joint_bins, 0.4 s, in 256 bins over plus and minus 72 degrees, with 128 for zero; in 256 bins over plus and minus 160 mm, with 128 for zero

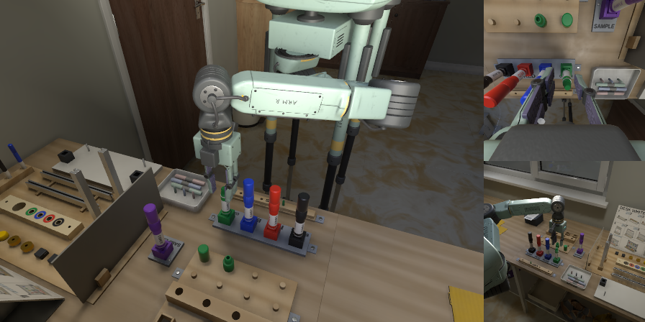R joints -64 104 75 113 71 98 115, 652 34 892, 0 0 -100, 21 -98 0, 36. Torso joints 562. Base. Camera 1020 357 1355, -64 -46 -62, -57 82 -2

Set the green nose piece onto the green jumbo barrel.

133 122 138 106 139 126 147 76 128 128 128 128
